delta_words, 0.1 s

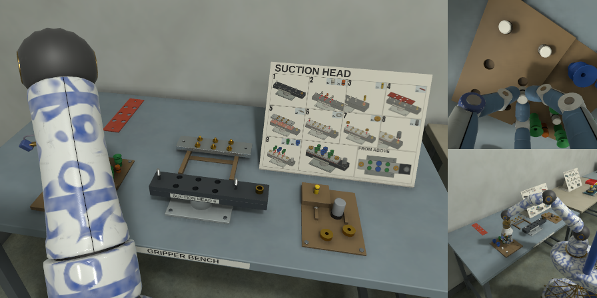R -360 590 682, 0 100 0, 17 0 99, 9, tips 0 -12 146, 11 6 146, -10 6 146. Base. Camera 1494, 1 59 81, 100 -1 0

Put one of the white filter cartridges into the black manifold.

R right 23 up 28 near 1 tipaway 0 close 9t500510495i488492493m513492493 B500500500
